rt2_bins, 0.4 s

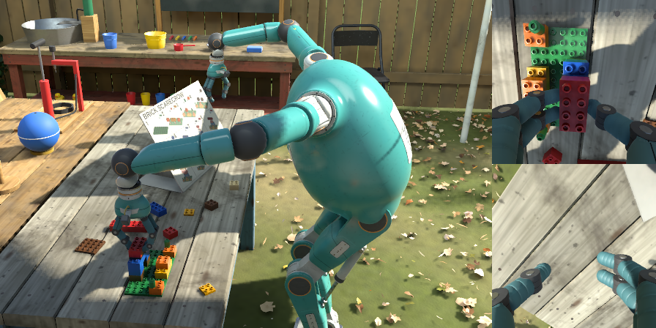R 524 -458 149, 1 0 -100, 61 79 1, 54, tips 0 -36 146, 12 35 147, -12 35 146. L 467 587 89, -3 0 -100, 99 12 -3, 26, tips 0 21 144, 12 -21 146, -12 -21 146. Base. Camera -51 1692 887, 18 -88 -43, -98 -21 0

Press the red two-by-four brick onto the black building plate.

0 128 128 128 128 128 128 147 128 128 128 128 128 128 128 128 128 128 128 132 128 128 128 187 128 142 132 128 115 131 128 116 131 128 128 128
